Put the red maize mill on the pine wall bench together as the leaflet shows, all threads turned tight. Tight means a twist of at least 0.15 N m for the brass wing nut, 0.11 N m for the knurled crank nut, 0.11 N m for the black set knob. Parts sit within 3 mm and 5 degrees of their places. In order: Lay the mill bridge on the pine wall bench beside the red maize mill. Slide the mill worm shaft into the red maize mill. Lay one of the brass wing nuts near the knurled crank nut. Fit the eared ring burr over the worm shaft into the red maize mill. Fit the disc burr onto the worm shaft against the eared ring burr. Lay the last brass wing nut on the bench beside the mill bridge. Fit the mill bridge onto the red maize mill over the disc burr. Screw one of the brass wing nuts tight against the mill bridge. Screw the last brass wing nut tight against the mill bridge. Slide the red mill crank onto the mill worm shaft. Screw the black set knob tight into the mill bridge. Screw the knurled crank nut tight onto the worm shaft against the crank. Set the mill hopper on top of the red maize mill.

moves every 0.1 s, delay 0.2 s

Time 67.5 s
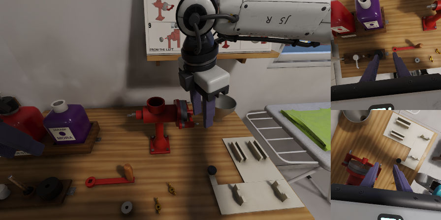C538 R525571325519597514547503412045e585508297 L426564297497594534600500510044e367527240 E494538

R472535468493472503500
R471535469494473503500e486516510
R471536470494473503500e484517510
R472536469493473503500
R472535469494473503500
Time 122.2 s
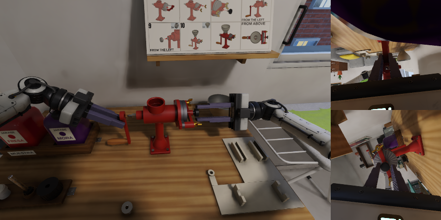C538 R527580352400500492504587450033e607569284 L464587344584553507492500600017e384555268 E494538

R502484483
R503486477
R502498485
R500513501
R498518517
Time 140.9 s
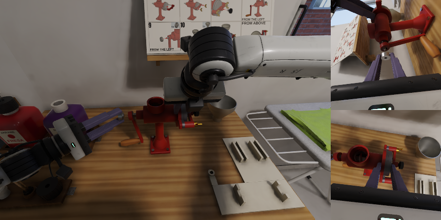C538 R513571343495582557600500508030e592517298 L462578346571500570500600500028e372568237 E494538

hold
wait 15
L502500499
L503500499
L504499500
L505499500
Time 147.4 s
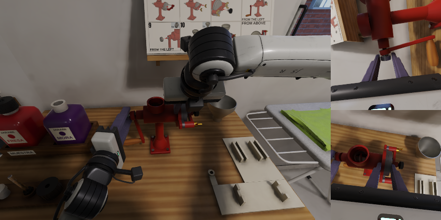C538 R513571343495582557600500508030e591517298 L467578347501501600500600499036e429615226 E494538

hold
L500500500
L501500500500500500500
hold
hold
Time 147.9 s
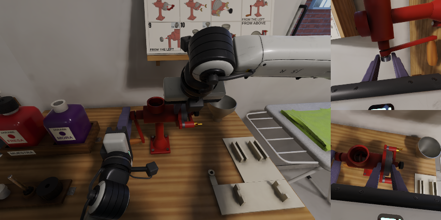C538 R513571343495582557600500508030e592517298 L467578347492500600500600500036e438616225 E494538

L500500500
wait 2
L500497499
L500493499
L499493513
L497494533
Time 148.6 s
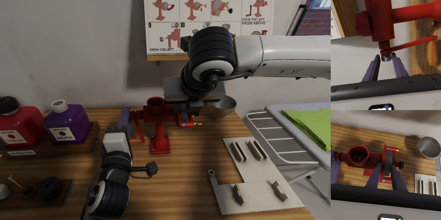C538 R513571343495582557600500508030e592517298 L467577347492500600500600500037e438615225 E494538

L496495546
L495495548501499500500
L496501533
L498510513
L500513488
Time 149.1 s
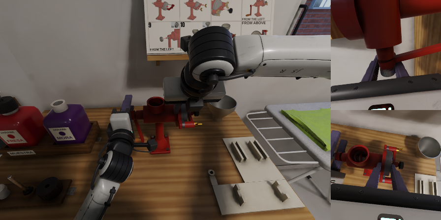C538 R513571343495582557600500508030e591517298 L466577366492500600500600500037e439612241 E494538

L503508466
L504505454
L504505452
L503498465
L501490485
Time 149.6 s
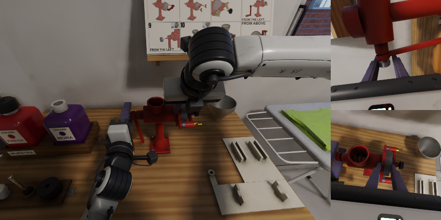C538 R513571343495582557600500508030e592517298 L467579350492500600501600500037e438615227 E494538

L499488512
L498494534
L497495546
L496495547
L497501533
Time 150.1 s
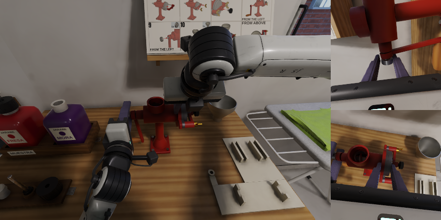C538 R513571343495582557600500508030e592517298 L466577359492501600500600499037e439614235 E494538

L498510513
L501513487
L503509465
L504505454
L504505452
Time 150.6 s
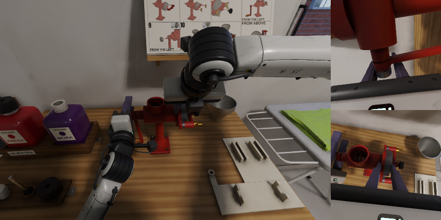C538 R513571343495582557600500508030e592517298 L466579361492499600501600501037e439614235 E494538

L503498465
L501490485
L499489511
L498494534
L497495546
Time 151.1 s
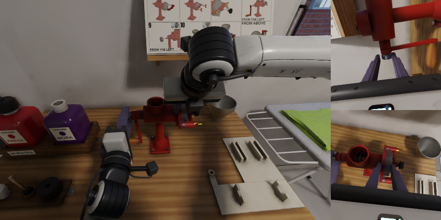C538 R513571343495582557600500508030e592517298 L467577349492501600500600499037e439615227 E494538

L496495547
L497501533
L499510513
L501513488
L503509465
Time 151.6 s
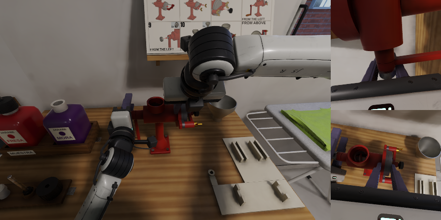C538 R513571343495582557600500508030e592517298 L466578367492499600500600501036e440612241 E494538

L504506453
L504505451e493507459
L503498464e491503475
L502490483
L500488510
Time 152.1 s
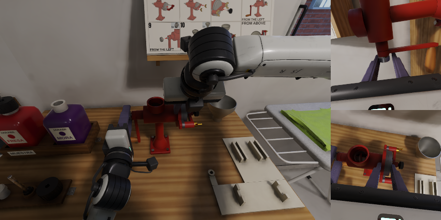C538 R513571343495582557600500508030e592517298 L467578348492500600500600500036e438616225 E494538

L498494534
L497495546
L496495549
L497501535
L498509516
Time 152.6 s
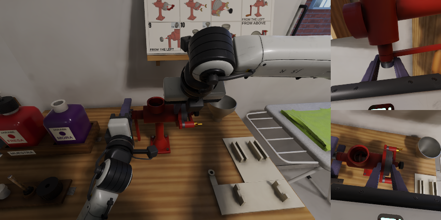C538 R513571343495582557600500508030e592517298 L466577363492501600500600499038e439613239 E494538

L501513490
L503509466
L504505453
L505505450
L503505465495500500500
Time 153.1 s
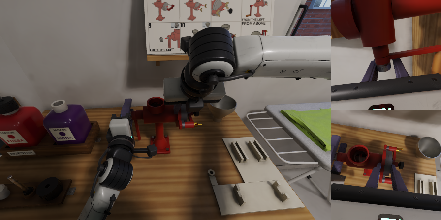C538 R513571343495582557600500508030e592517298 L466579356492500600501600500037e438615232 E494538

L501506489489500500500
L501507502485500499500
L501507506483500499500
L501507507482500499500
L501506507483500499500e511490535
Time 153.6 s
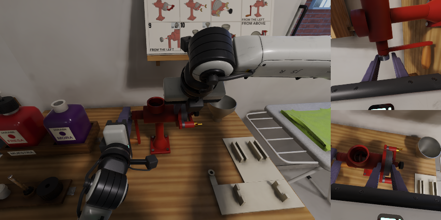C538 R513571343495582557600500508030e592517298 L467580349492519598502598481037e441614234 E494538

L501505506483500499500e509488536
L501503506484500499500
L501501503489500499500
hold
hold
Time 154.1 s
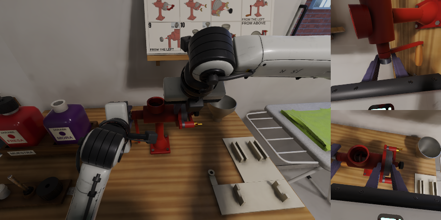C538 R513571343495582557600500508030e592517298 L467582352493547588504589454036e447608251 E494538

hold
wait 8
L500500501500500500463
hold
hold
hold
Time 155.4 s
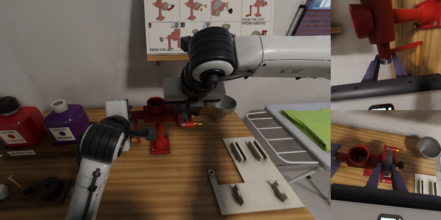C538 R513571343495582557600500508030e592517298 L467582352493547588504588453036e447608251 E494538

L501499500
hold
L501498500503500501500
L500496502511500501500
L500494502517500502500
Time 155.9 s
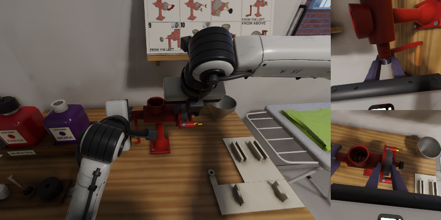C538 R513571343495582557600500508030e592517298 L467582352493545589504589455028e447608250 E494538

L500493502519500502500
L500493502519500502500
L500493501520500502500
L500493500520500502500
L500493500520500502500
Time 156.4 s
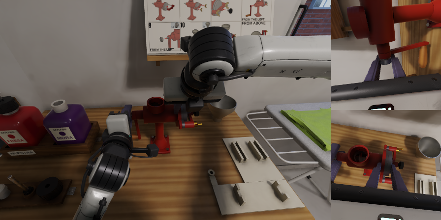C538 R513571343495582557600500508030e592517298 L467579353491514599501599487029e439614236 E494538

L500493500520500502500
L500493499519500502500
L501494499516501502500
hold
hold
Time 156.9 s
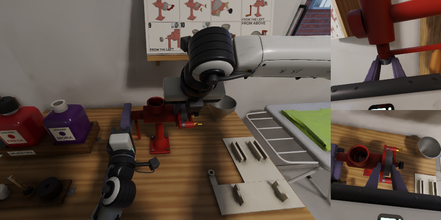C538 R513571343495582557600500508030e592517298 L467576353491479597498598521029e439616225 E494538

L500499498502500500500
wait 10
L500500499497500500500
L500502499493500499500
L500502499491500499500
L500502499491500499500
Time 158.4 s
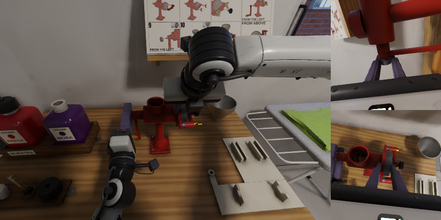C538 R513571343495582557600500508030e592517298 L467576353492481598498598519028e440616225 E494538

L501501499494500499500
hold
hold
hold
hold
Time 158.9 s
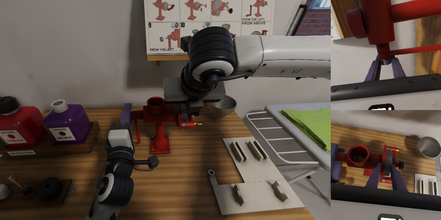C538 R513571343495582557600500508030e592517298 L467577353492492599499600508028e439615228 E494538

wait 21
R501500500500500500510 L501499499500500499510
hold
hold
hold
hold
hold
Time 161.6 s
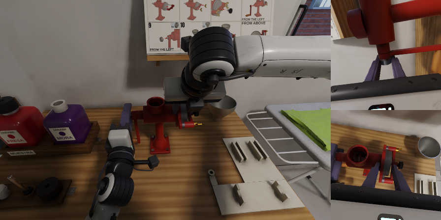C538 R514571343495582557600500508040e592517298 L467577353492492599499600508038e439615228 E494538

R499497498 L499501497
R500488492 L499501489
R506481490499498500500 L498502480
R521482499497495501500 L497502472e486501477
R533490511495493502500 L494502469e482500474
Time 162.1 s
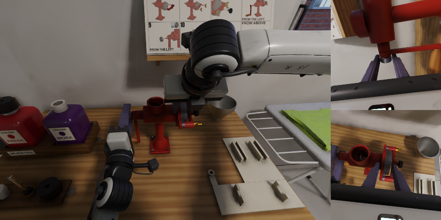C538 R515567340495582557600500509040e593515296 L467577348492492599499600508038e438616223 E494538

R539500522494492502500 L488502471e484499470
R539508529495492501500 L483501475e484497471
R536515533497493500500 L482500481e484496477
R532520536499494499500 L486500488e487497485
R528524538500494498500 L492500495e494499493
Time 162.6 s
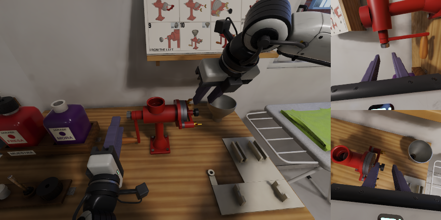C538 R534568352485587548597504523040e610523287 L460578334492492599499600508038e429615209 E494538

R526526538501495498500 Le499500498
R524527538501496498500
R522526536501496499500
R517522531502497499500
R512515522502498499500
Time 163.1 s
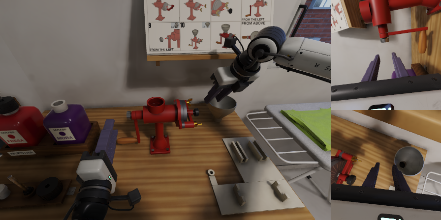C538 R548581373483587546595502532040e612530288 L458578332492492599499600508038e427614207 E494538

R505507510
hold
hold
R500499500
hold
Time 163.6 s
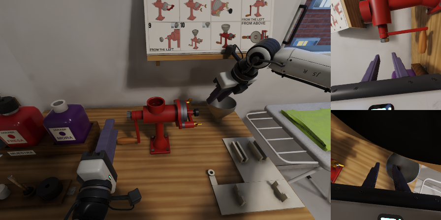C538 R551586379482587547594501534040e611532289 L458578332491492599499600508038e427614207 E494538

R500500501
R499510505
R497523511500500499500
R496527513
R496522511
R498512506501501500500
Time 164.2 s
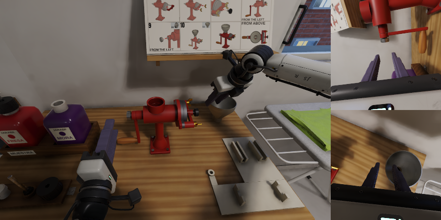C538 R550593382483587547594500534040e608535291 L458578332491492599499600508038e427614207 E494538

R499504502
hold
hold
R500500500500500500460
hold
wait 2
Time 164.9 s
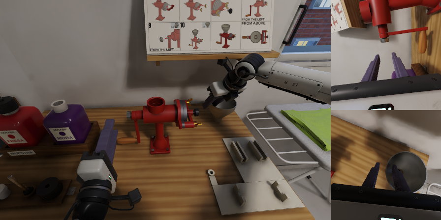C538 R550596384484586548594499533040e607537292 L458578332491492599499600508038e427614207 E494538

hold
hold
R500497500
R500489500
R500483491
